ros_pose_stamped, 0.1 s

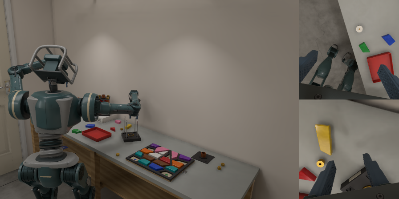R 538 -451 108, -1 -1 -100, -23 -97 1, 50. L 477 149 374, 0 0 -100, 35 -94 0, 110. Base. Camera -1274 -541 764, 97 -2 -26, -1 -100 4
right_pose: {position: {x: 0.5378, y: -0.4512, z: 0.1082}, orientation: {x: 0.993, y: -0.117, z: -0.005, w: 0.004}}
right_gripper: {position: 0.0503}
left_pose: {position: {x: 0.4774, y: 0.1488, z: 0.3744}, orientation: {x: 0.984, y: 0.180, z: -0.002, w: 0.002}}
left_gripper: {position: 0.1100}
base: {forward: 0.0000, left: 0.0000, turn_left: 0.000}

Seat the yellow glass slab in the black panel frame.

right_pose: {position: {x: 0.5692, y: -0.4136, z: 0.0756}, orientation: {x: 0.986, y: -0.166, z: 0.001, w: 0.005}}
left_pose: {position: {x: 0.4773, y: 0.1487, z: 0.3744}, orientation: {x: 0.984, y: 0.180, z: -0.002, w: 0.002}}
